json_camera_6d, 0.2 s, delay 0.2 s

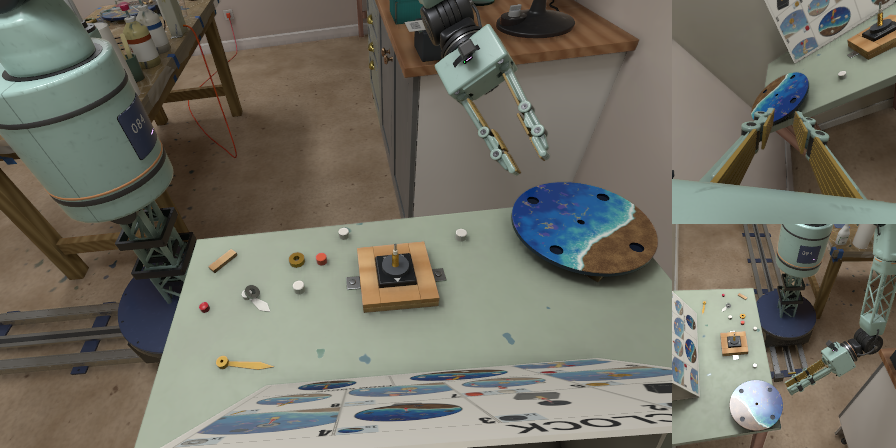R 336 -124 683, 32 90 -31, -71 44 54, 39. Camera 493, -11 -70 -70
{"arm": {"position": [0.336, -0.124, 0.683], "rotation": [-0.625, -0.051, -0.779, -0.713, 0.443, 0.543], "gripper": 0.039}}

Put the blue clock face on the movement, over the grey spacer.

{"arm": {"position": [0.338, -0.111, 0.688], "rotation": [-0.810, 0.003, -0.586, -0.490, 0.546, 0.680], "gripper": 0.022}}
